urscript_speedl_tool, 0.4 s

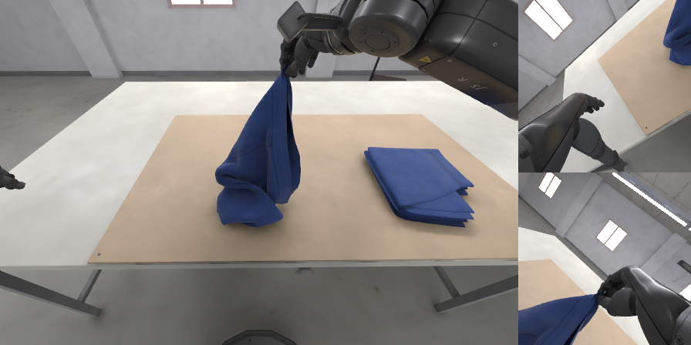R 65 132 432, -16 86 48, -28 -51 82, 0, tips 18 47 123, 23 61 126, 6 43 124, -12 47 122, -28 49 109. L -456 269 184, 0 100 0, 0 0 -100, 96, tips 15 12 123, 21 -106 124, 4 -106 125, -13 -107 122, -28 -104 102. Base. Head 0 38. Camera 499, 0 70 71, 100 0 0

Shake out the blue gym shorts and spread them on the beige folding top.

speedl(in_tool([0.012, 0.079, -0.127, -0.34, -0.04, 0.05]), a=5) # right
rq_move(255) # right
set_thumb([0.000, 0.000, 0.000]) # right
set_index([0.000, 0.000, 0.000]) # right
set_middle([0.000, 0.000, 0.000]) # right
set_ring([0.000, 0.000, 0.000]) # right
set_little([0.000, 0.000, 0.000]) # right
speedl(in_tool([0.000, 0.000, 0.000, 0.00, 0.00, 0.00]), a=5) # left
rq_move(0) # left
set_thumb([0.000, 0.000, 0.000]) # left
set_index([0.000, 0.000, 0.000]) # left
set_middle([0.000, 0.000, 0.000]) # left
set_ring([0.000, 0.000, 0.000]) # left
set_little([0.000, 0.000, 0.000]) # left
set_base([0.000, 0.000, 0.000])
set_head([0.00, 0.00])
